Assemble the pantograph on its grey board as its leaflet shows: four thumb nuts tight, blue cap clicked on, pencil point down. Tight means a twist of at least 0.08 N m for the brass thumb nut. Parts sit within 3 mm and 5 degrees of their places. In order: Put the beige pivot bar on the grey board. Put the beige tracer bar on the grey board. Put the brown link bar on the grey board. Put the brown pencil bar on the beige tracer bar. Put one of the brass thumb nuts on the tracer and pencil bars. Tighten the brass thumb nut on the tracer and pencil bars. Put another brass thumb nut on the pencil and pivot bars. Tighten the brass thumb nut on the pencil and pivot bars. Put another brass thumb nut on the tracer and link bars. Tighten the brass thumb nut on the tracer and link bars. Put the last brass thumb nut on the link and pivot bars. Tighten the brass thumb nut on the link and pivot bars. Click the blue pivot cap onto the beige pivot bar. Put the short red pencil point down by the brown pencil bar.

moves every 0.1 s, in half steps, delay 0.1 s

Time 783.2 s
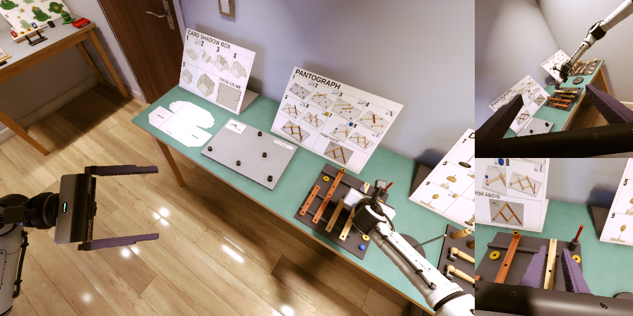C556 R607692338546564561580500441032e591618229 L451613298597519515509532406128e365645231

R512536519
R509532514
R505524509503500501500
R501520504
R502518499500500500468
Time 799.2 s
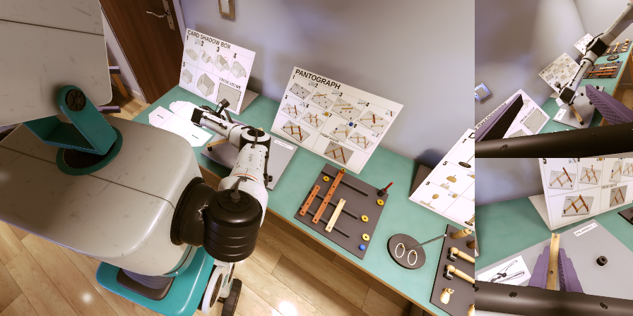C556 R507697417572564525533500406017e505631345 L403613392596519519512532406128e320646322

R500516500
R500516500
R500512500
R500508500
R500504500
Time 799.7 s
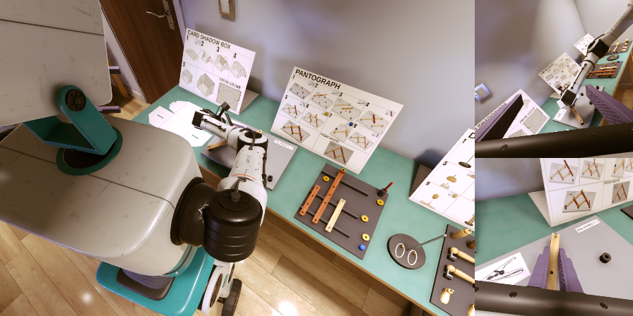C556 R507701417572564525533500406017e503632345 L403613392596519519512532406128e320646322

hold
hold
R500500500500500500511
hold
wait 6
R500480500
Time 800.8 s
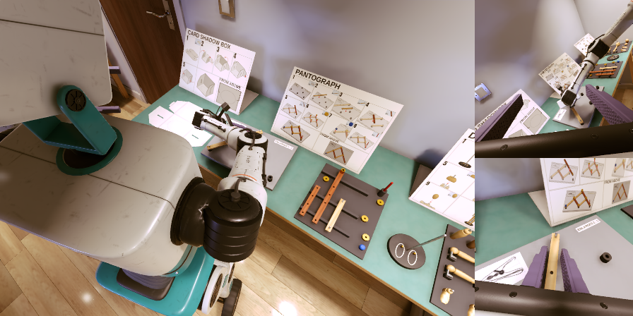C556 R507701417572564525533500406028e503632345 L403613392596519519512532406128e320646322

R502462499500500500504
R506460494
R510466486500498500500
R522480472500494500500e558490490
R536492455499492498500
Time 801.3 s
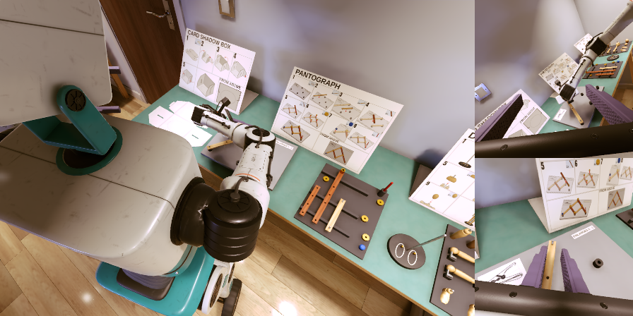C556 R508693415572564526534500406032e509630345 L403613392596519519512532406128e320646322

R551496437499490498500
R560498426501488497500
R566498418501486497500
R567498415499486498500
R567496415499486496500
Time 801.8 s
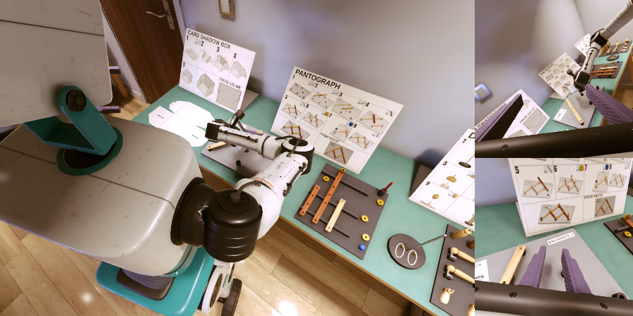C556 R524691395569563536546501411032e540628328 L403613392596519519512532406128e320646322

R567496415499486496500
R567498415501486497500
R566498416501486497500e569462407
R566496416501486497500
R566496418501486497500
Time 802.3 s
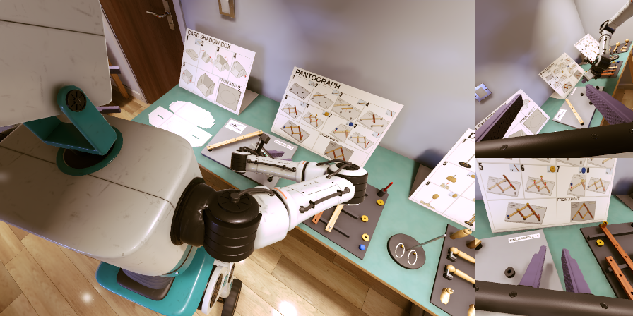C556 R541690374564561546558501418032e558621308 L404613391596519519512532406128e320646322

R566498416499486498500
R566496416499484498500
R566496416501484497500
R565496414501486497500
R565496414501486497500
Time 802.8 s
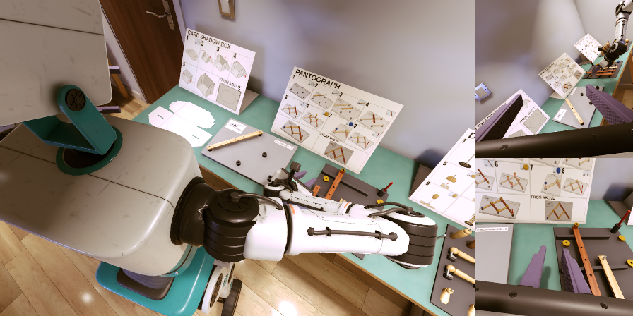C556 R561689348557559557570500429032e567603265 L403613391596519519512532406128e320646322

R564496417501484497500
R559496422502486499500
R553498430502488499500e464450419
R540500447500490500500
R526504464500494500500
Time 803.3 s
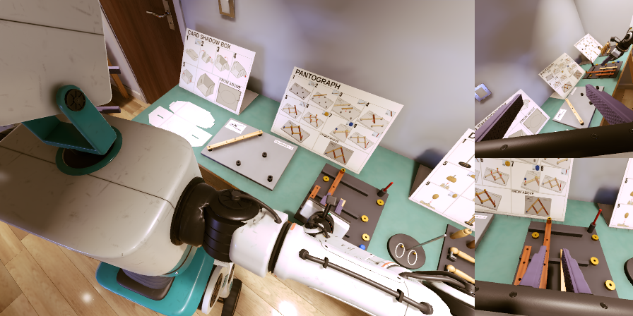C556 R575688328551558564578500438032e560590243 L403613391596519519512532406128e320646322

R515512481
R508516493499498498500
R502510499
R500504500500500500500
hold
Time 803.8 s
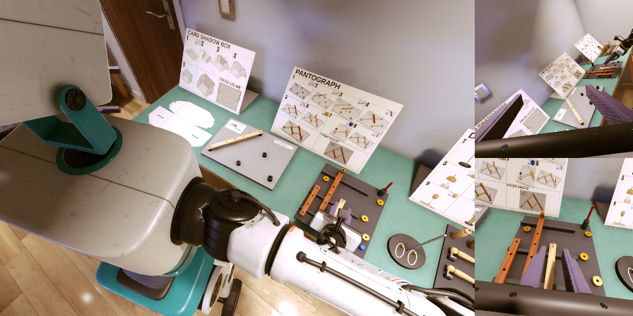C556 R579690323548558566581500441032e559588240 L404613392596519519512532406128e320646322

hold
R504508505
R507518510
R511528515
R512536519
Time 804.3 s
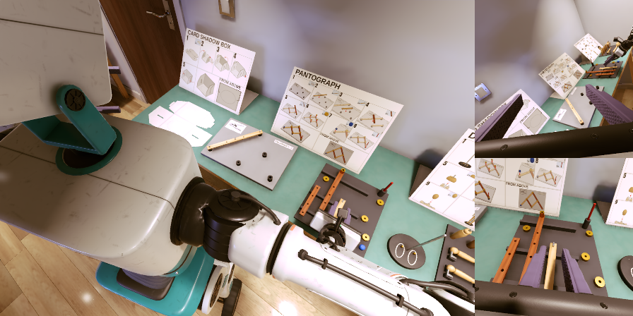C556 R581694325548557566581500441032e561591244 L403613391596519519512532406128e320646322

R511534513
R506526506
R503520503
R500518500500502500468
R499514498
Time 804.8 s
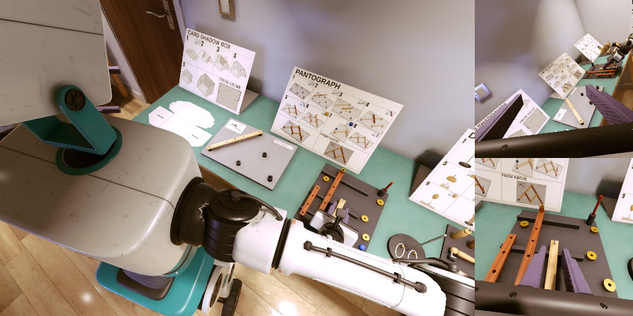C556 R583701327549557566581500441032e564595250 L403613391596519519512532406128e320646322

R500510500500500500500
R502506499
hold
hold
hold
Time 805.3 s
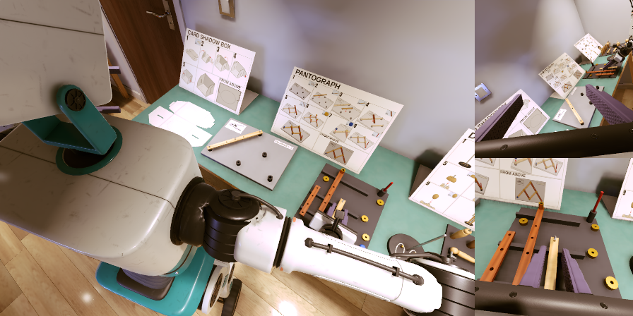C556 R583703327549557566580500440026e565597253 L403613392596519519512532406128e320646322

hold
hold
R500482500
R498466501
R495456504
R487454512500502500500
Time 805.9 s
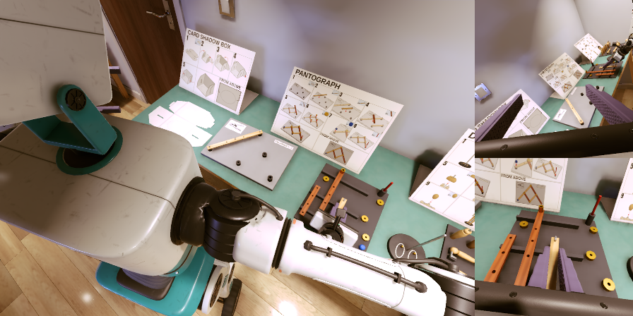C556 R582699327549558566580500440017e563594249 L404613392596519519512532406128e320646322

R474470525500508500500
R460488538502512499500
R443498552502514499500
R430500562500516500500
R423500567500520500500
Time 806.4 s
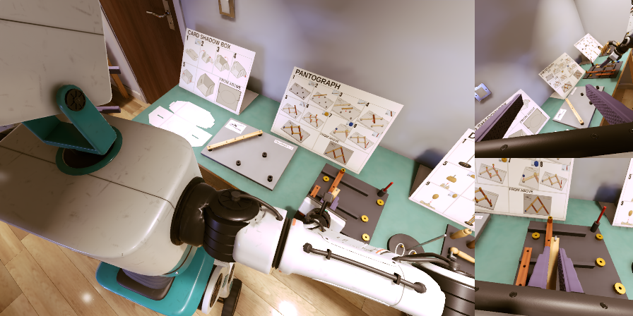C556 R573692336554557562575501434017e565597254 L404613391596519519512532406128e320646322

R421500567500520500500
R421500567500520500500
R421498567500520500500
R421498567499520498500
R421498569499520498500
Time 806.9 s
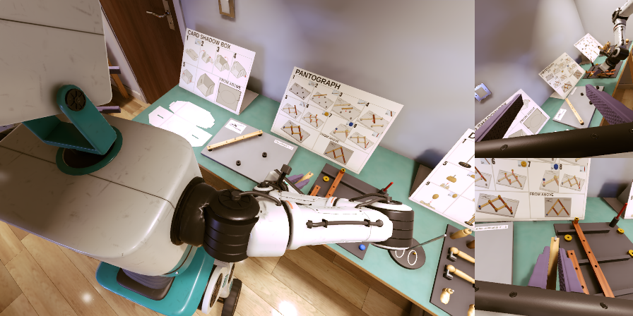C556 R551692354564557551561501421017e565617288 L404613392596519519512532406128e320646322

R419498570500520500500
R419498568501518502500
R418498566501518502500
R418498566501518502500e411500615
R423498562500516500500e412466618
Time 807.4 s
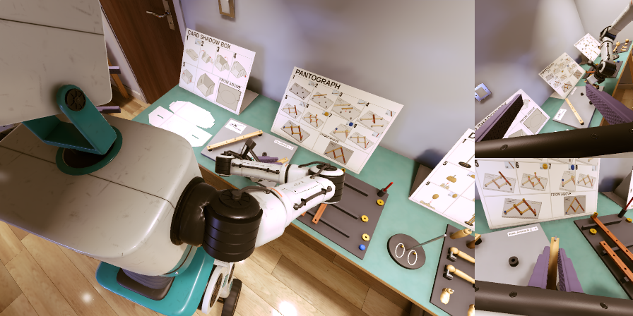C556 R529692373573557537545500411017e545633318 L404613392596519519512532406128e320646322

R434496557500514500500e417468589
R450502541501512502500e435488552
R465506528501508502500
R480514517
R494520506
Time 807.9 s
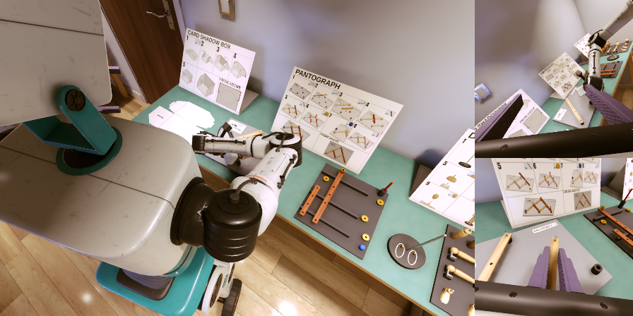C556 R513692387578557527532500405017e525628339 L403613392596519519512532406128e320646322

R501514502
hold
hold
R500504500
R500508500
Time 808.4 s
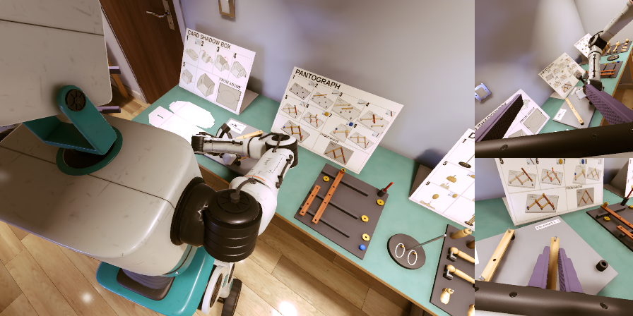C556 R512695387577557527533500406017e523630339 L403613392596519519512532406128e320646322

R500508500
R500508500
R500510500
R500514500
R500516500
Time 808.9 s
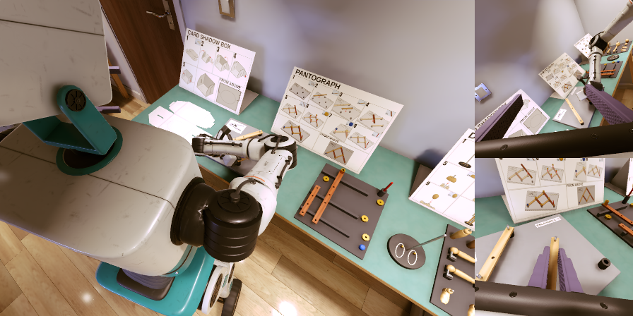C556 R512698388577557527533500406017e522631339 L403613392596519519512532406128e320646322

R500516500
R500514500
R500508500
R500504500
hold
hold
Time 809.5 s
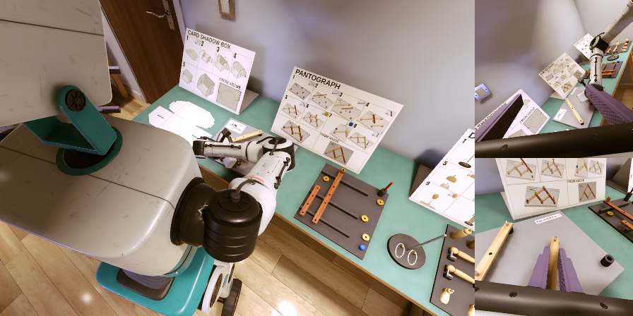C556 R512701387577557527533500406017e521633339 L403613391596519519512532406128e320646322

R500500500500500500511
hold
hold
hold
R500498500
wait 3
R500482500
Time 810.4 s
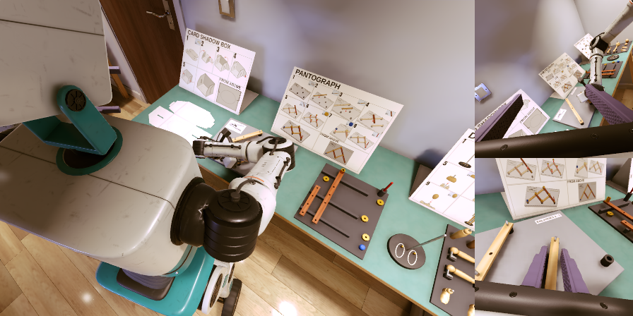C556 R512701387577557527533500406028e521633339 L403613392596519519512532406128e320646322

R502462499500500500504
R504460494500498500500
R510466486500496500500
R524478471499492503500
R536490455499486503500
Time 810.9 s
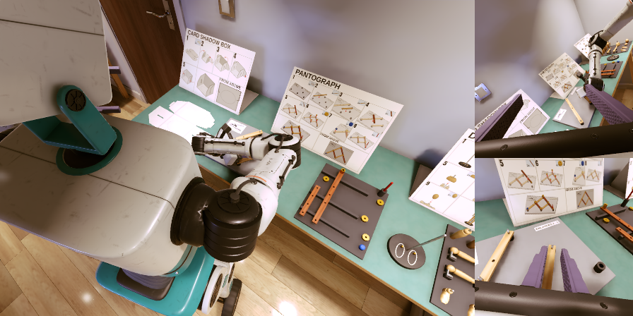C556 R513693386577557529535500406028e526629338 L403613392596519519512532406128e320646322

R550496440498482501500
R561494428498478501500
R565494420499476503500
R566494418499476503500e590452414
R566494418497474503500e579444405
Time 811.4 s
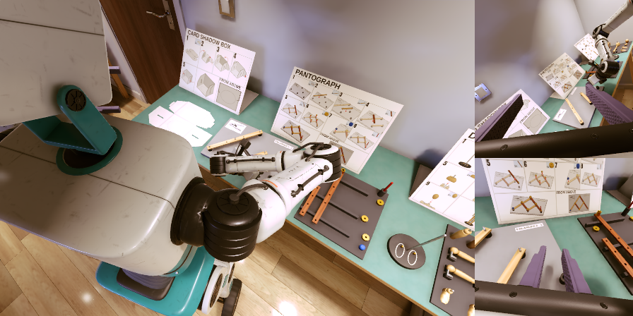C556 R527690368568560542552501415032e549622323 L403613392596519519512532406128e320646322

R564494419497474503500e576452371
R566494416496476501500e566454340
R566494416496476501500e545444320
R558494425497478503500e519442305
R552494433499480503500e490446310
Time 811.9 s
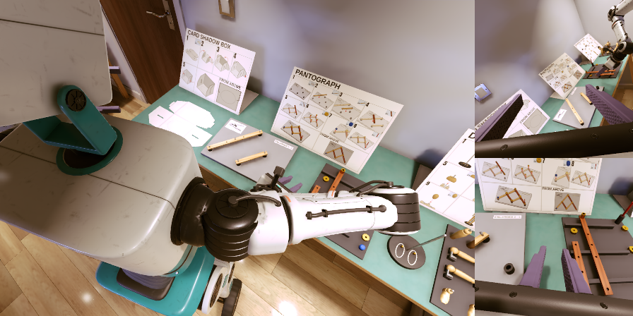C556 R545689345554563556572500430032e568607284 L404613392596519519512532406128e320646322

R542498447498484501500e477452356
R530502461498488501500e476466411
R517510480500494500500e488484464
R508516491500498500500e500500500
R501512497e503504510
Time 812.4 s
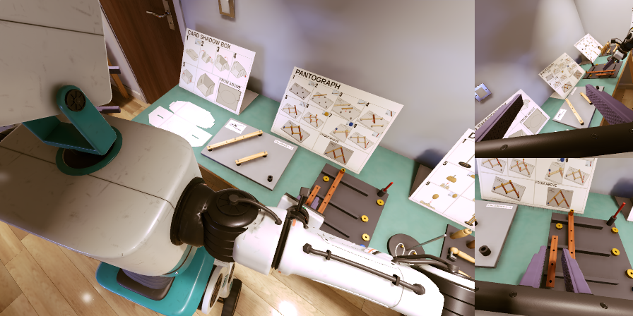C556 R555689333546564562580500441032e564596251 L403613391596519519512532406128e320646322

R500504500e501502504
Re501502502
hold
hold
R503508503
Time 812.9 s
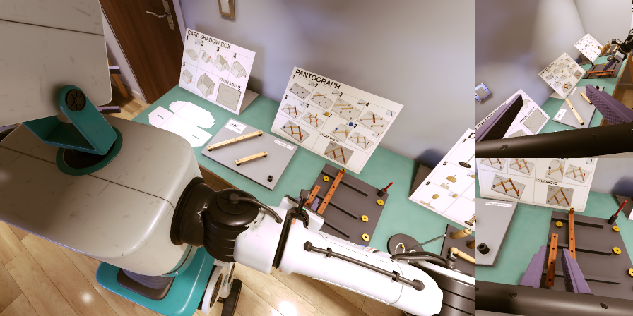C556 R555690332546564562580500441032e564597252 L403613392596519519512532406128e320646322

R507518508
R511532513
R514538517
R511534513e504518526
R507524508
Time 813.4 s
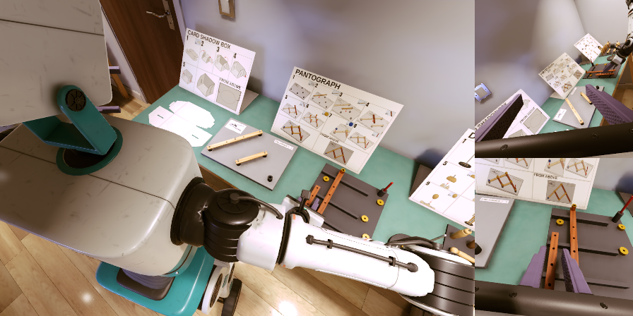C556 R558697336546564562580500441032e566600258 L404613392596519519512532406128e320646322

R503520501
R501516502500500500468
R500516500
R500510500
R500504500
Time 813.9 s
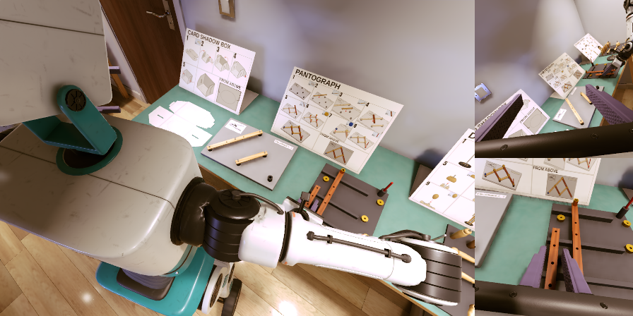C556 R558703336546564562580500441028e567604262 L403613392596519519512532406128e320646322

hold
hold
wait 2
R500484500
R498466501
R493456504500498500500
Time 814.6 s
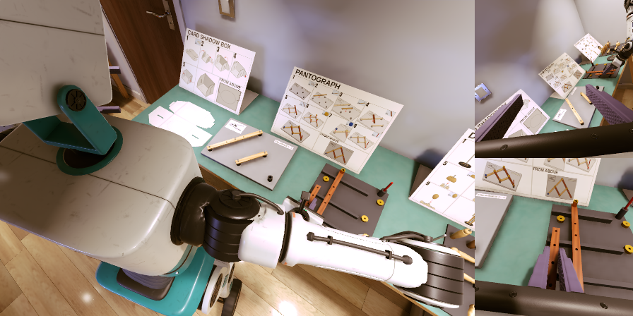C556 R558700336545564562580500441017e567603262 L404613392596519519512532406128e320646322

R485456513500496500500
R469470529500490500500
R453488542502484499500
R435496561502480499500
R419498570500476500500
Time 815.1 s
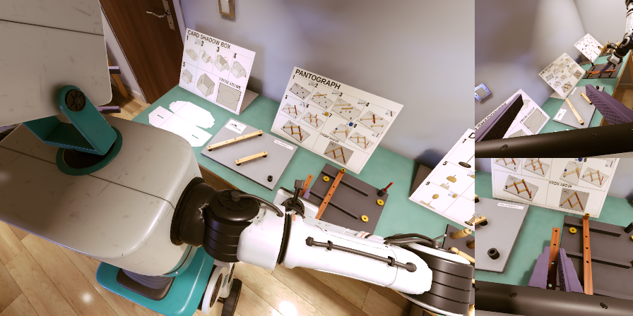C556 R550693344540564566586500448017e567601260 L403613391596519519512532406128e320646322

R412498574500472500500
R413496576500472500500
R412496579501472502500e497526583
R411496577501472502500
R412496574500472500500
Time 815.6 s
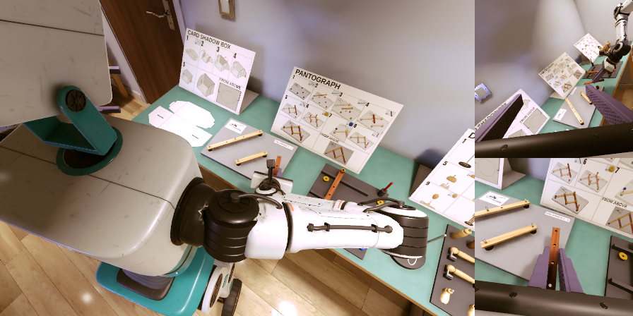C556 R525692365521564574596500472017e567610280 L404613391596519519512532406128e320646322

R411498575500472500500
R411496577500472500500
R412496572500472500500
R418496566501474502500e473500574
R427498559501478502500
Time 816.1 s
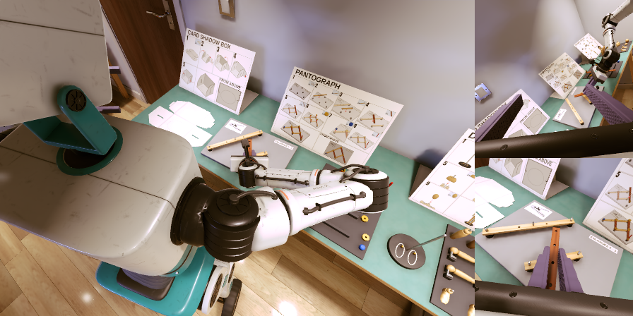C556 R499691388500564577600500501017e560615307 L403613392596519519512532406128e320646322

R445502545500482500500
R462506531500488500500
R480512517500494500500
R492518507
R498512501500498500500
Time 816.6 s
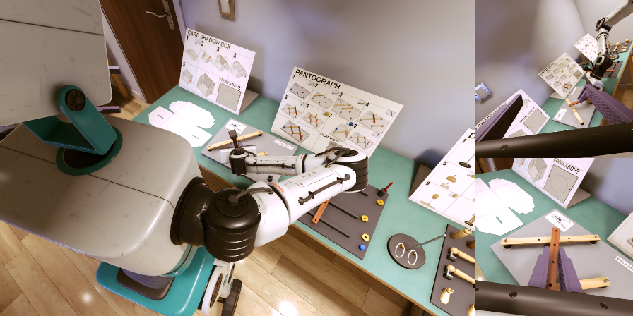C556 R489693395492564576599500510017e556616315 L403613392596519519512532406128e320646322

hold
hold
hold
R502504499
R502508499501502502500
R502512499
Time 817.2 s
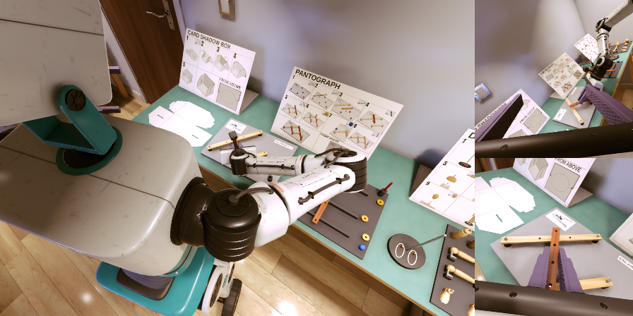C556 R489694395492564576599500511017e556618315 L403613392596519519512532406128e320646322

R502512499500500500500
R500512500
R500512500
R499508498
hold
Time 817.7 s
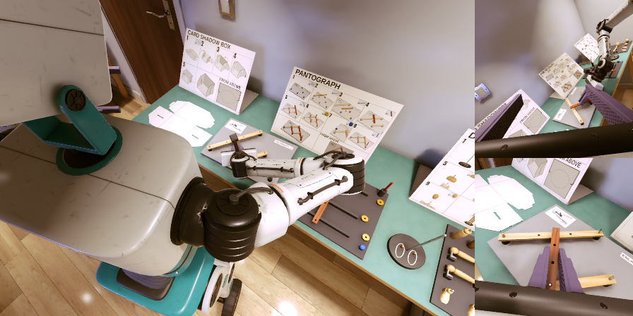C556 R490697395492564576599500510017e555619315 L403613392596519519512532406128e320646322

R497502499
R496504501
hold
R501500504
R503500501
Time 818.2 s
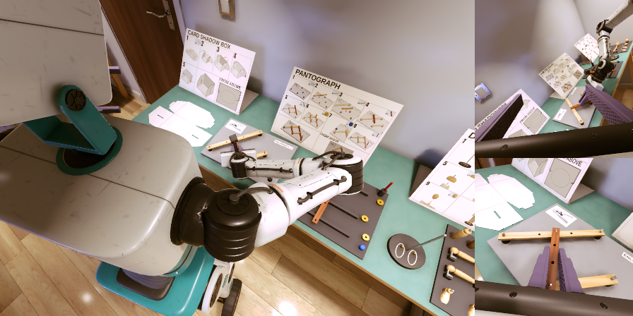C556 R489698395492564576599500510017e555620315 L403613392596519519512532406128e320646322

R504500499
R501506497
R499510498
hold
hold
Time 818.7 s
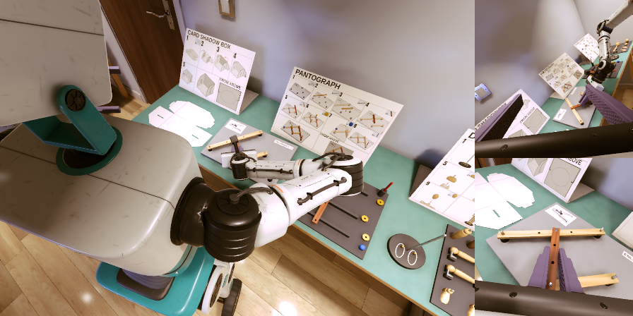C556 R490699395492564576599500511017e555620315 L403613391596519519512532406128e320646322

R500502500500500500511
R500500500
hold
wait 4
R500482500
R502462499500500500504
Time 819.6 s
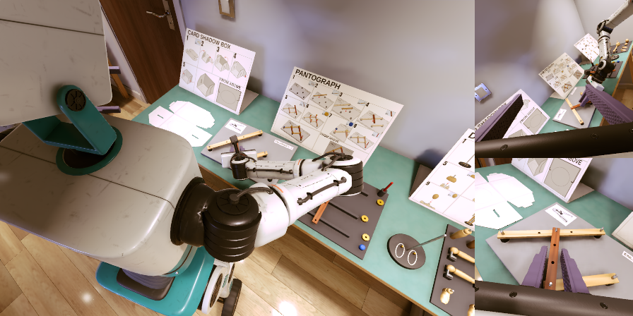C556 R489699395492564576599500511028e555620315 L403613392596519519512532406128e320646322

R507460496498502501500
R517466488496504499500
R532480475489508499500
R550496461485514499500
R569502446479518500500
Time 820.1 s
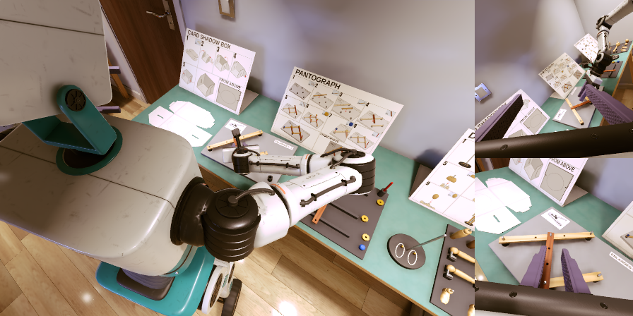C556 R494690392494567574600500507032e559613312 L403613392596519519512532406128e320646322

R582502434475522500500
R589502430473524500500
R592502426471524501500e527450439
R591500425470524503500e522454432
R591500425470524505500e519464421
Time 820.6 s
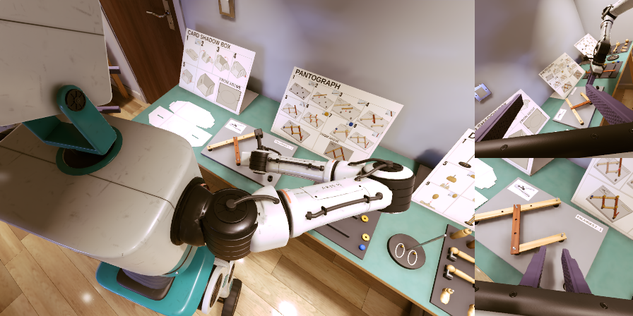C556 R516691374507582556599500487032e566603297 L403613392596519519512532406128e320646322

R591502423471524507500
R591500423471524507500
R589500423471524507500
R588498426473524509500
R588498426474524510500
